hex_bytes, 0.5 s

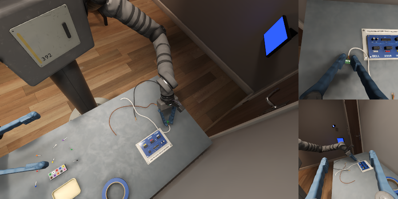R -244 430 74, 91 7 41, 41 3 -91, 124. L 203 750 238, 21 87 -45, -90 0 -43, 15. Camera 769, 12 89 44, 99 -13 0

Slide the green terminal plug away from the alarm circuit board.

8008008008008008000008237E37C37397FC95BFF5
